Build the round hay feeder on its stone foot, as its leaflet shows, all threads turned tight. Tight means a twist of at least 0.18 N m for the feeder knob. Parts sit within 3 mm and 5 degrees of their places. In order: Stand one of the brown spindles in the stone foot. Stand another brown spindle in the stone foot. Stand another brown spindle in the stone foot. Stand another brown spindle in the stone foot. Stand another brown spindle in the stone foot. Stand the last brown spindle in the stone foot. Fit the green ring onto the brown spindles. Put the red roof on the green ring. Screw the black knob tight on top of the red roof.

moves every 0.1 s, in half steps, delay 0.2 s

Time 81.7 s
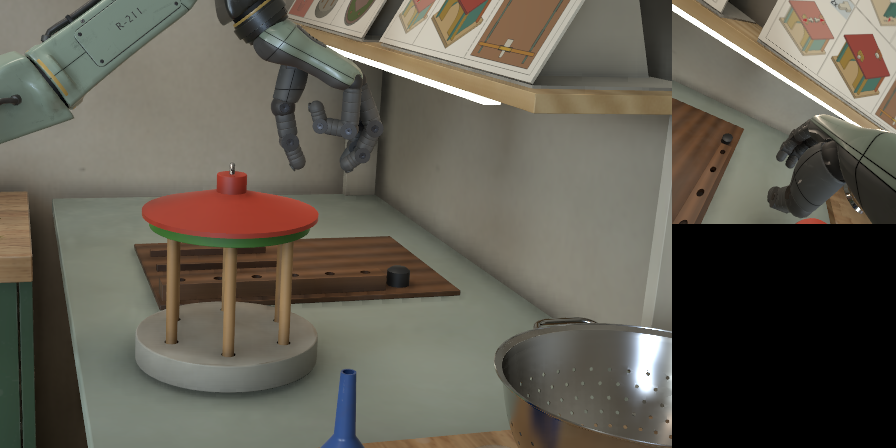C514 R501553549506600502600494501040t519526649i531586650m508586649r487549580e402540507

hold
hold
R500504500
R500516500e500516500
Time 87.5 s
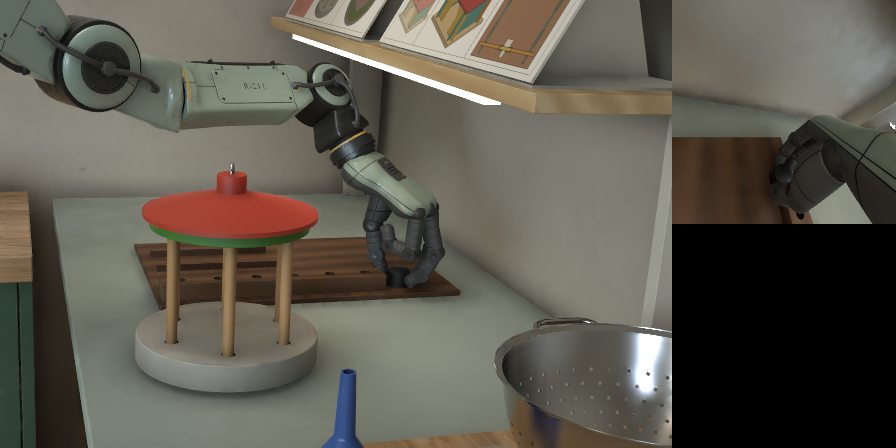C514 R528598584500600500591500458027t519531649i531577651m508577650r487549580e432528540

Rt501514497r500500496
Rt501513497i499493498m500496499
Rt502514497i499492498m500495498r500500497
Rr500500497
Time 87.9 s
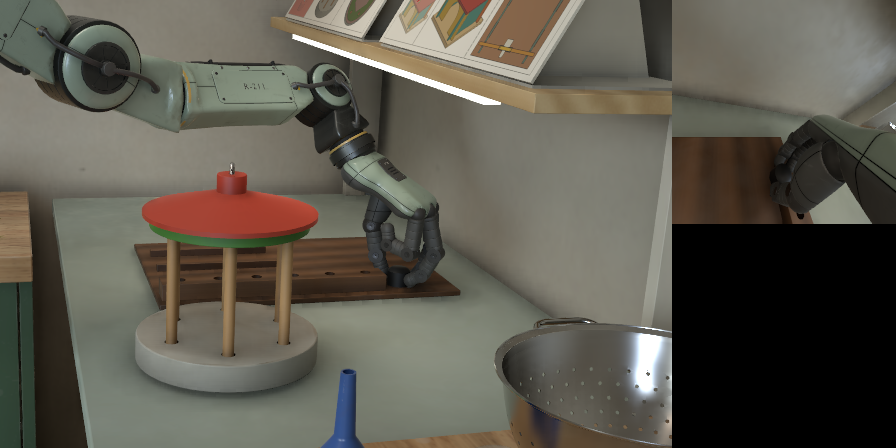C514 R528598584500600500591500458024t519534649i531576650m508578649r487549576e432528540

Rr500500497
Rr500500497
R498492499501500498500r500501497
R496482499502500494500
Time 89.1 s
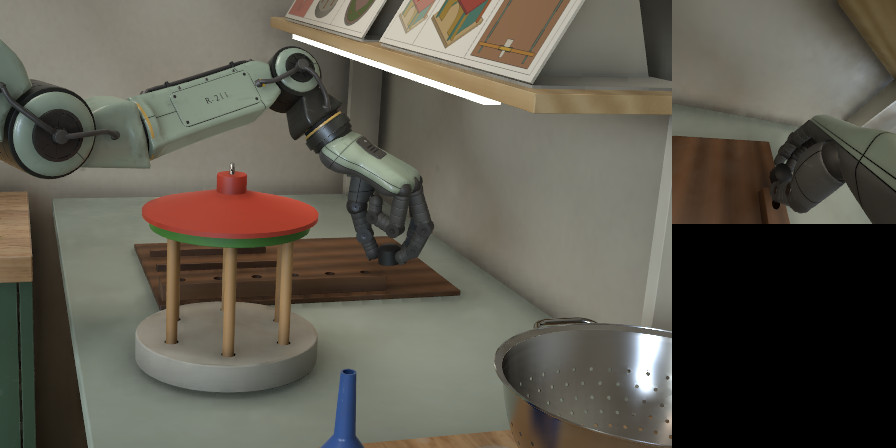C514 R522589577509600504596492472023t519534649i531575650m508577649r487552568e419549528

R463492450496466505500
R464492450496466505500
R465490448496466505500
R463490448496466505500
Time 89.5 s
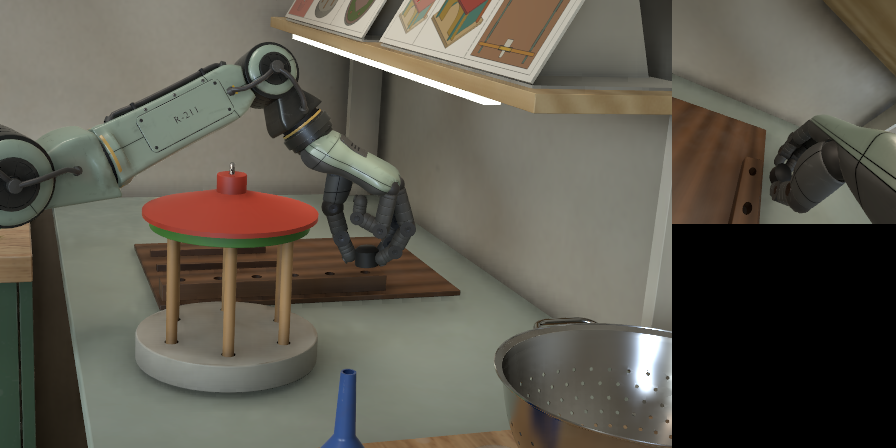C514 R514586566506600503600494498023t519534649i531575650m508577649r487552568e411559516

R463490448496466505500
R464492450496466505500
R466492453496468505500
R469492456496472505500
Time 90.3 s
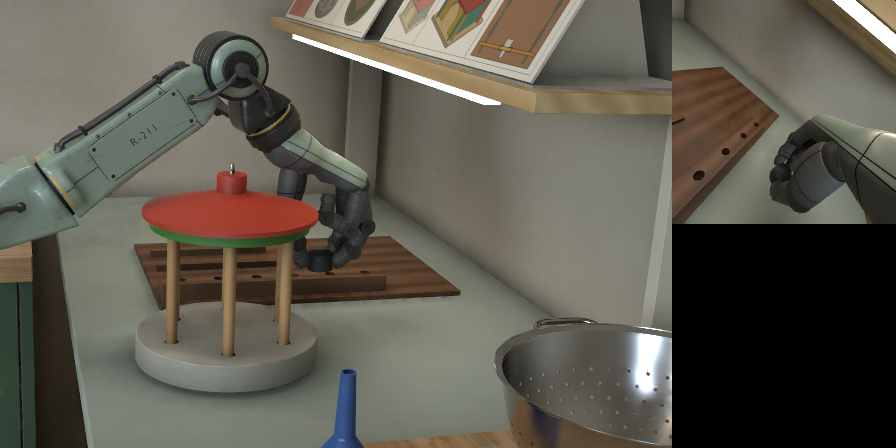C514 R500583547501600500592499540023t519534649i531575650m508577649r487552568e404566502

hold
hold
hold
R500494500
R500482500e500482500
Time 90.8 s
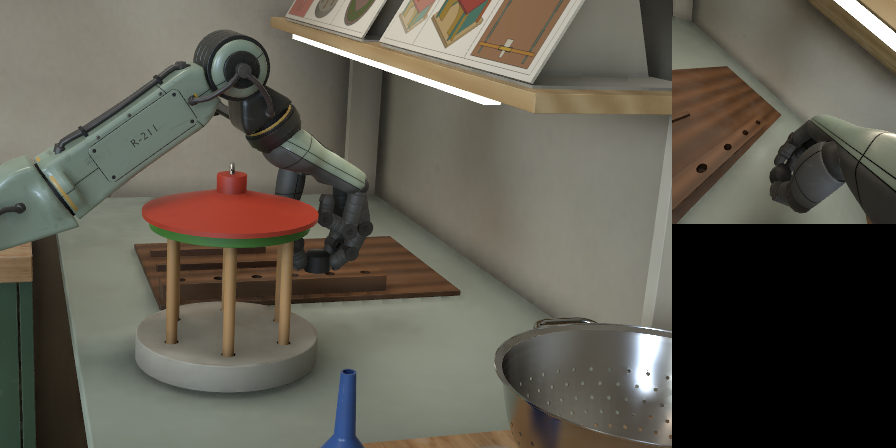C514 R500583547500600500591500541023t519534649i531575650m508577649r487552568e404566502

R500468500e498466499
R500458500e500458500
R498450499e504458501
R500448500e504458501
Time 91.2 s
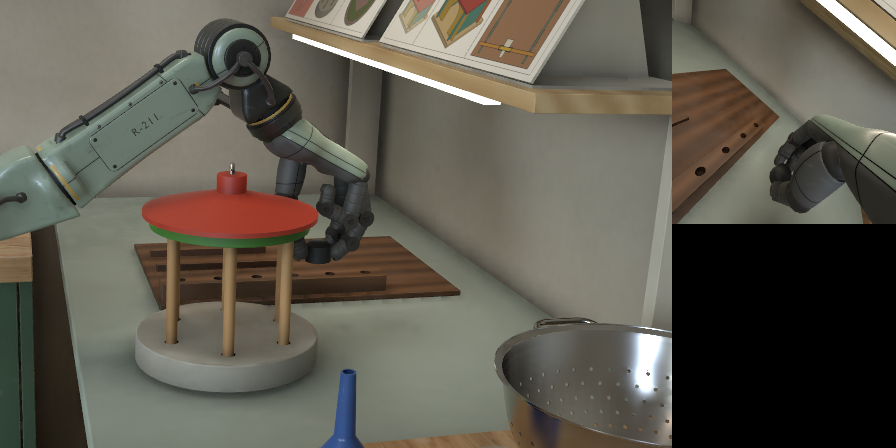C514 R500578547500600500591500541023t519534649i531575650m508577649r487552568e404560502

R500456500e502458501
R500462500e498460499
R500462500e498460499
R500458500e500460500
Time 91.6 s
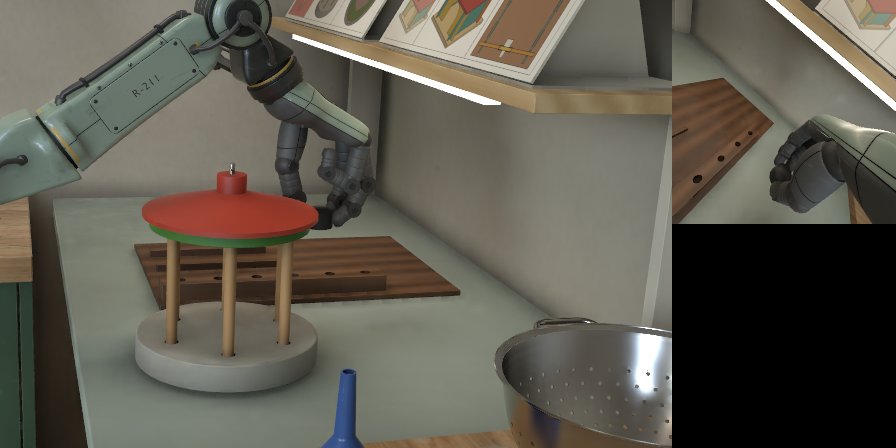C514 R500567547500600500591500541023t519534649i531575650m508577649r487552568e405551502

R500460500e500460500
R500462500e498460499
R500462500e498460499
R500460500e498460499
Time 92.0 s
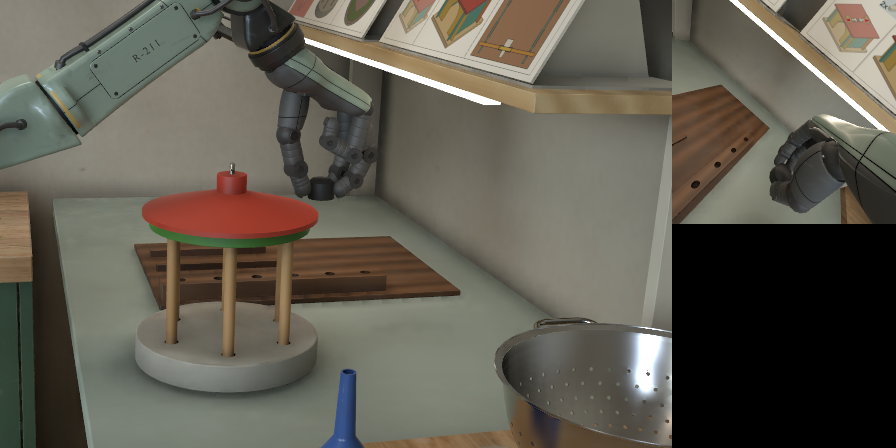C514 R500558547500600500591500541023t519534649i531575650m508577649r487552568e405542502

R500468500e496462499
R500482500e494472498
hold
hold
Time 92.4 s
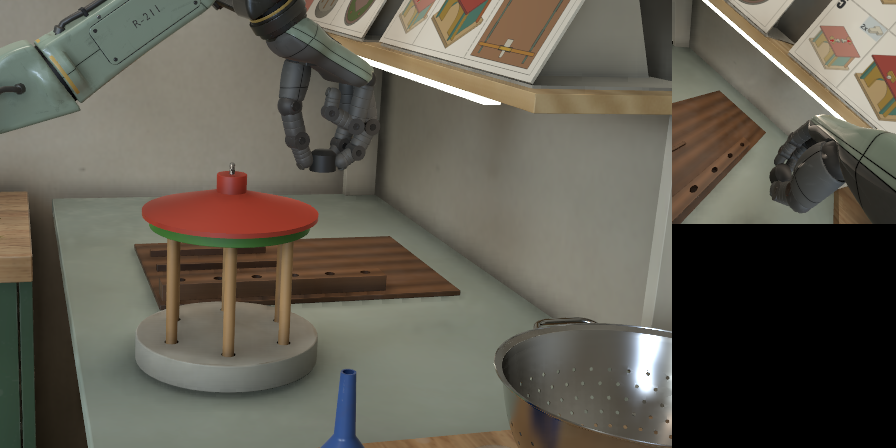C514 R500551547500600500591500541023t519534649i531575650m508577649r487552568e404534502

hold
hold
hold
R495496494500496500500
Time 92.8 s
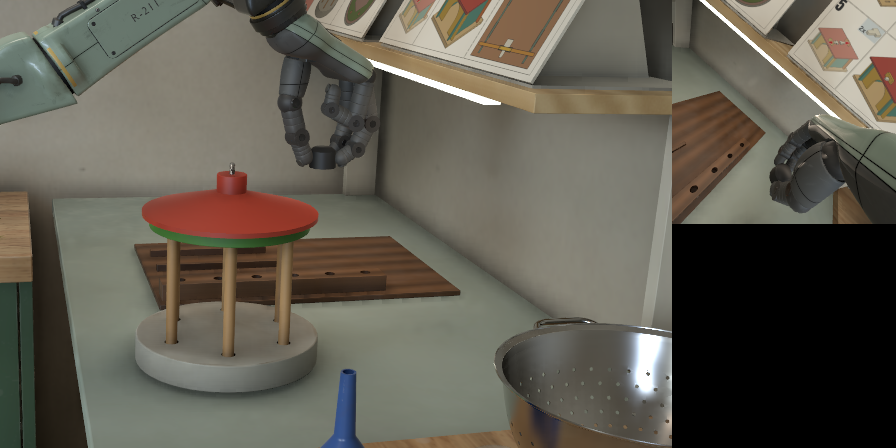C514 R500551547500600500591500541023t519534649i531575650m508577649r487552568e404534502

R489494487500490500500
R481490474500484500500
R471486463500476500500
R465484455500470500500
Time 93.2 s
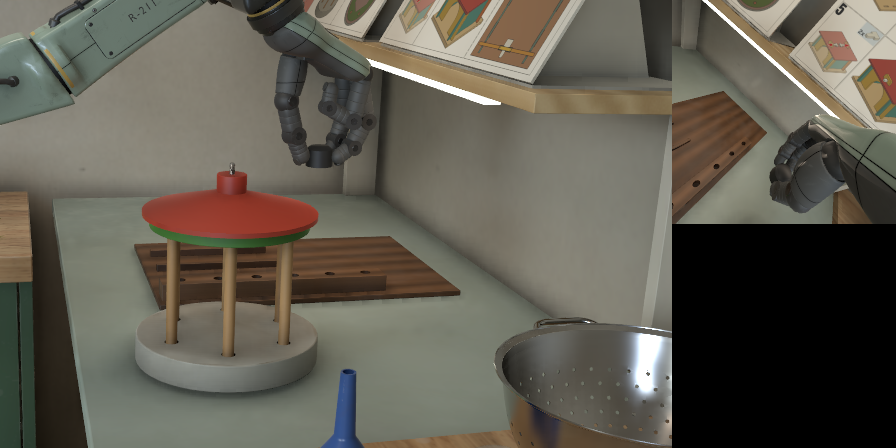C514 R497549544500600500588500547023t519534649i531575650m508577649r487552568e403535500

R463484450500468500500
R463482450500466500500
R463484450499466502500
R463484450499466502500
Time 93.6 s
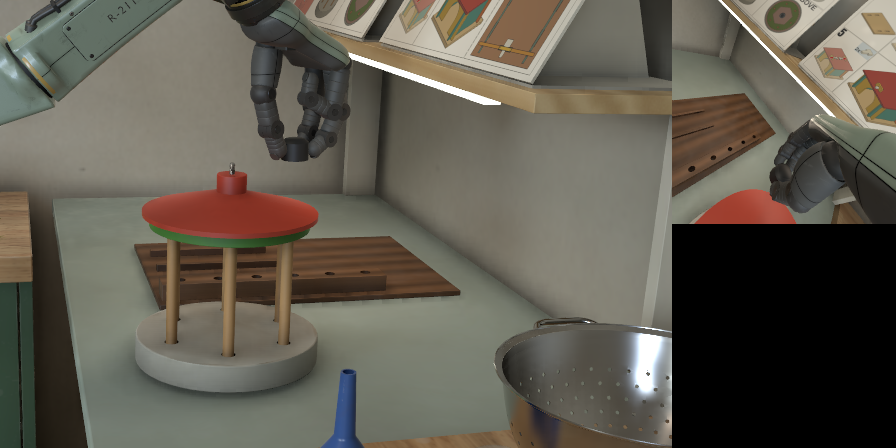C514 R489546533501600500574499567023t519534649i531575650m508577649r487552568e400537494

R463482448499466502500
R463482448499466502500
R464484450499468502500
R470488460499472502500
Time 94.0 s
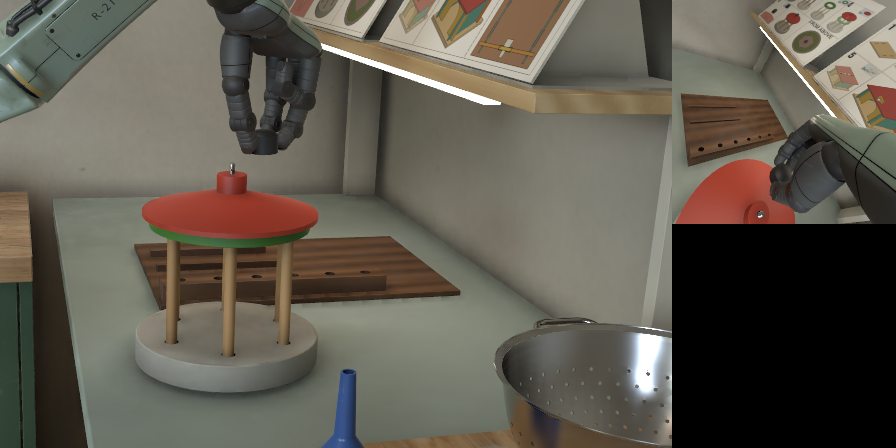C514 R480542521501600501552499585023t519534649i531575650m508577649r487552568e400537489

R477492471499478502500
R487504482499488504500
R496516493
R499514498
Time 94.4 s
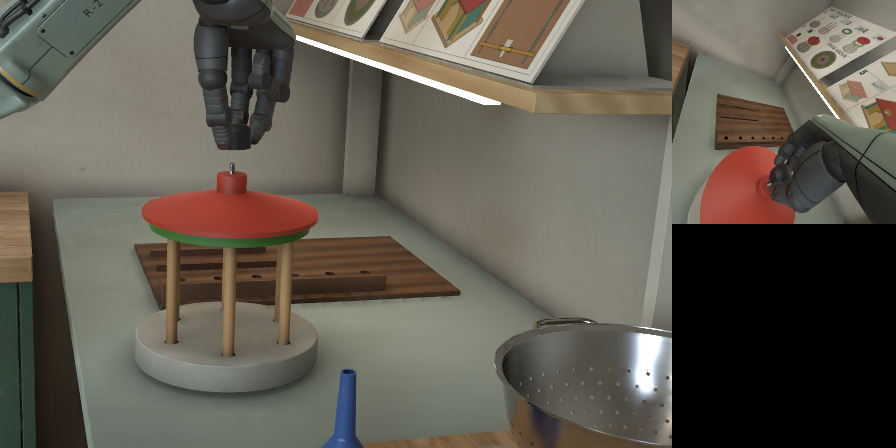C514 R476541515501600501541499591023t519534649i531575650m508577649r487552568e400537486

hold
hold
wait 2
R499504502
R499510502i498489496
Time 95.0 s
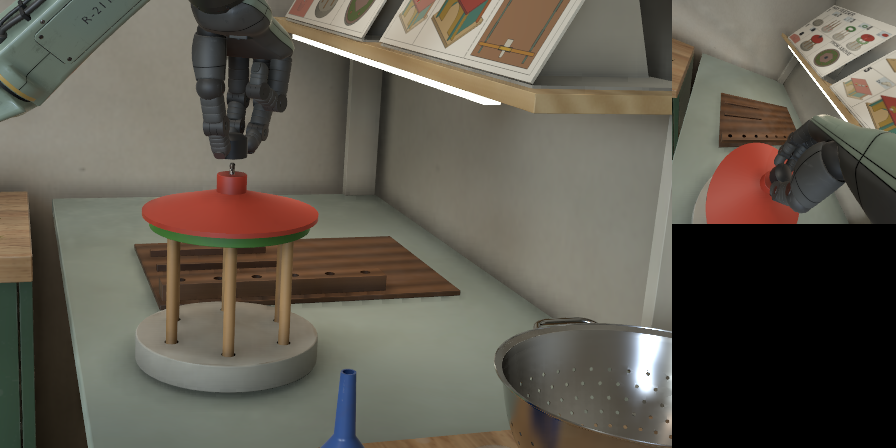C514 R476543515500600500541500591023t519534649i531575650m508577649r487552568e400537486

R500512500
R500512500
R498512499
R498512499
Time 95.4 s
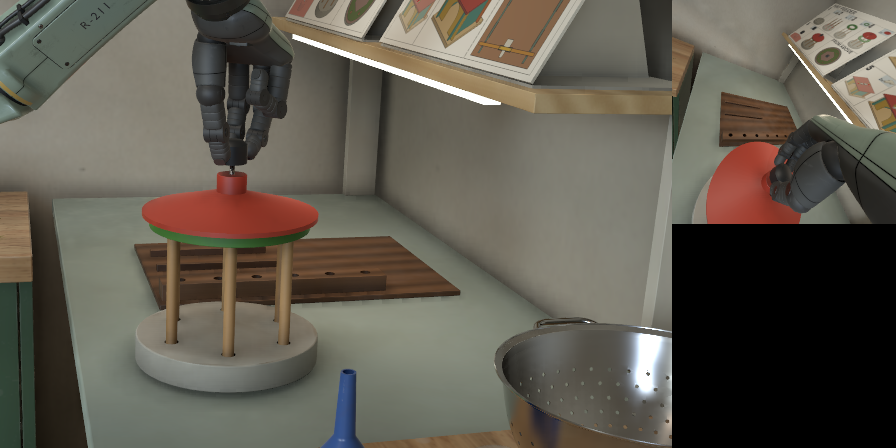C514 R476545515500600500541500591023t519534649i531575650m508577649r487552568e398538486

hold
hold
hold
R500500500501526498500
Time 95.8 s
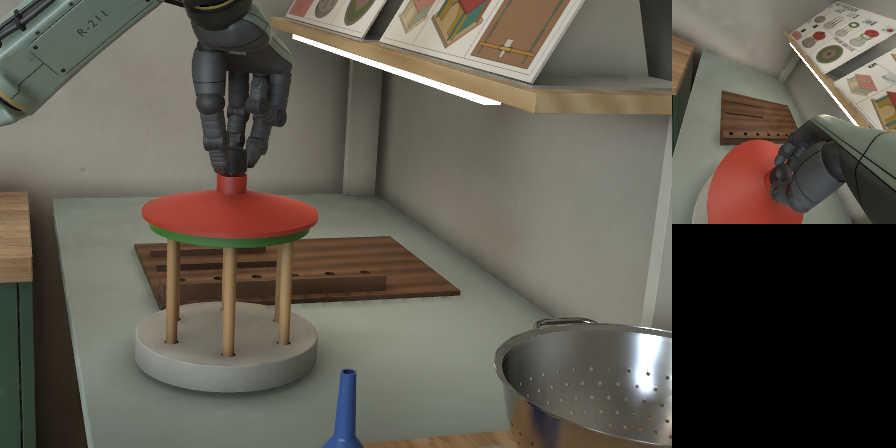C514 R476547515500600500541500591023t519534648i531575650m508577649r487552568e397538486

R500500500500554500500t503516496i499490497
R498500499500572500500t502515496m499494497
R498500499501582498500
R500500500501582498500t503514497m500494498
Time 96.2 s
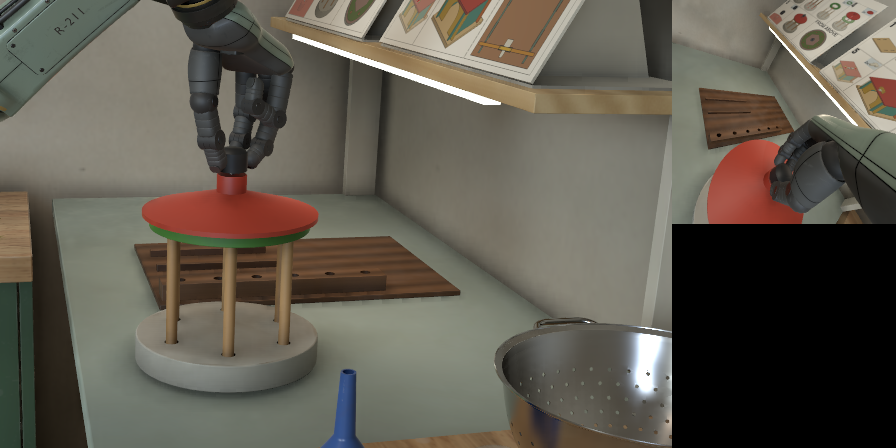C514 R476547515499600500569501572023t518535648i531575650m508578649r487552568e390540487

R500500500498580499500
R500500500498580499500
R498500499501578498500
R498500499501580498500
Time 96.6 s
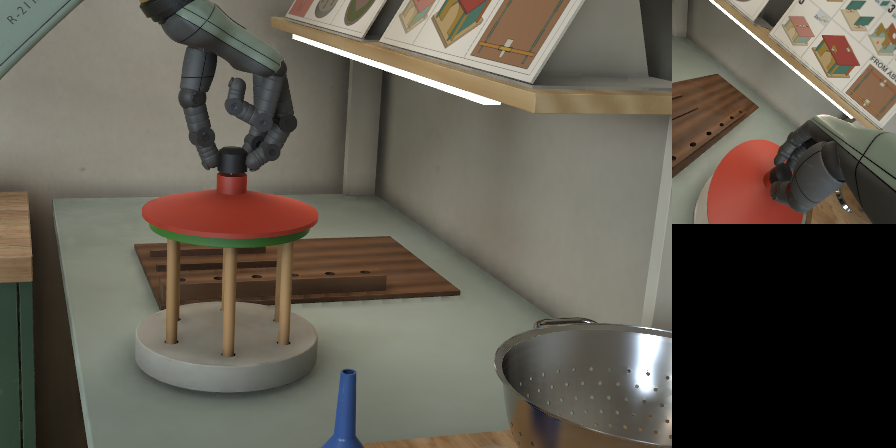C514 R476547515499600500598501519023t518535649i532575650m509578650r487552568e381542490

R498500499498582499500t504513497i498491498
R498500499498582499500t503510498i498492498m499495498
R498502499500578500500t501504499i499496499m500498499
R500500500499566502500t499500500i500499500m501500500
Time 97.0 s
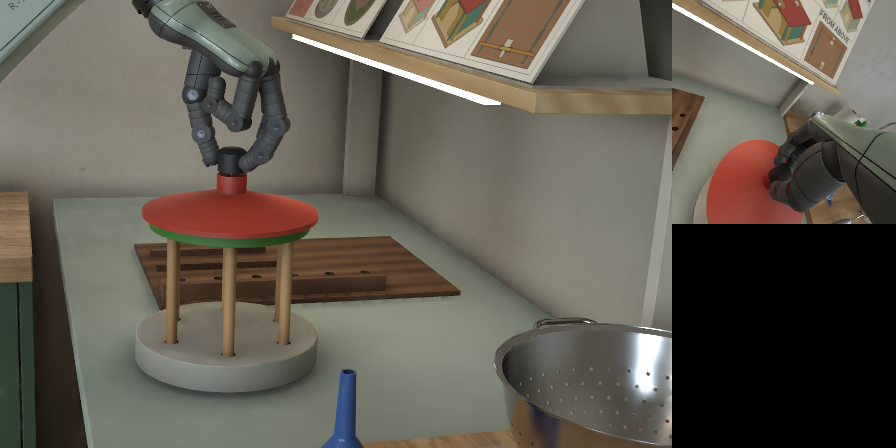C514 R476547515500600500591500458023t520535649i532576650m509578650r487552568e383541495

R498500499498518501500t499499500i500500499m500501500
R498502499498464499500i500500499m500501500
R499500498500432500500t500499500i500501500m500501500
R499498498502418501500t499498500i500502500m500502500
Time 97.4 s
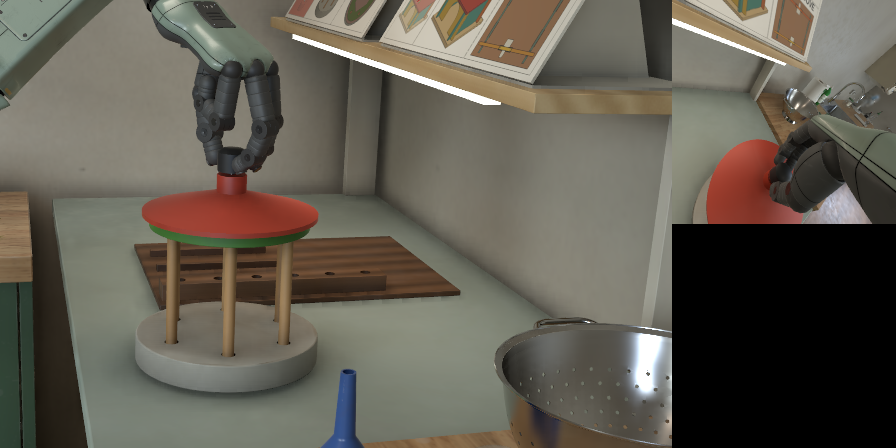C514 R476547515500600500584500445026t519533649i532577650m509580650r487552568e386541497

R500498500502414501500i500502500
R501498502501416498500
R501498502501418498500t500499500
R500496500502418499500i499501500r500498505
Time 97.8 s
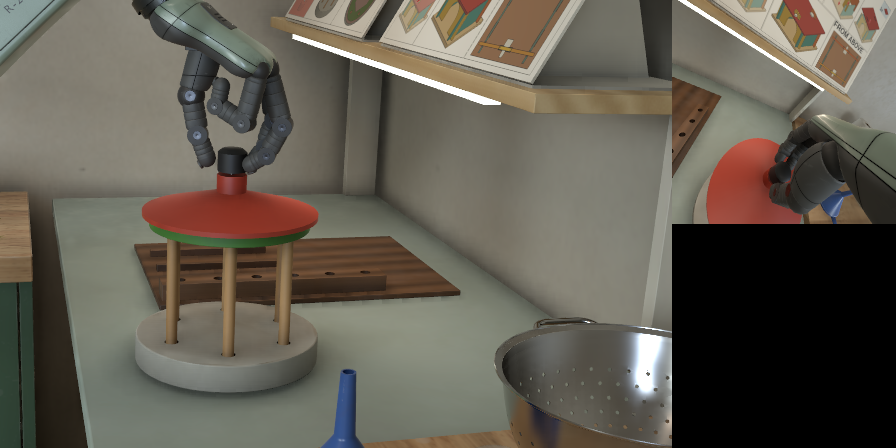C514 R475547515499600499600501504030t518531649i532580650m509581650r487552568e381542491

R501498498502418499500t501500500r500497508
R501498498502416499500r500497508
R502498501502414501500r500499505
R502498501502414501500t501503500i500497500r500500504
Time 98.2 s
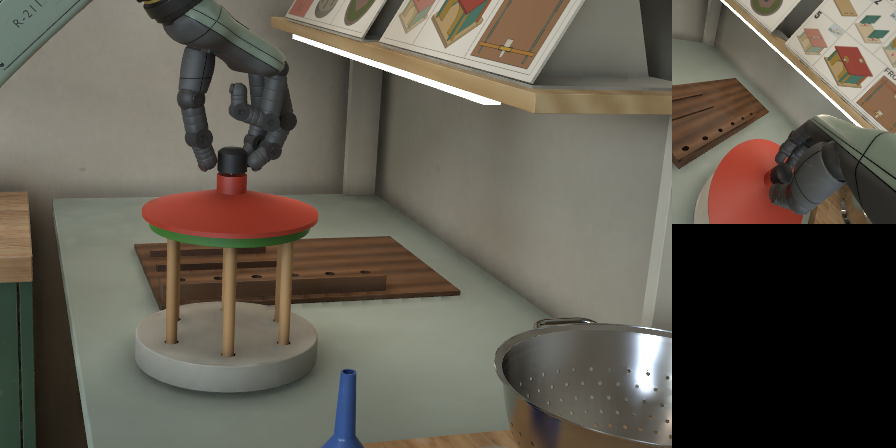C514 R475547515500600500579500561031t519531649i531581650m509582650r487549575e386541488

R502498501502420499500r500500503
R502498499502440499500t501505499i499497499m499497499r500500501
R501496498500494500500t500510498i499496499m499495499r500500497
R500498500500546500500t501515496i499494498m499493498
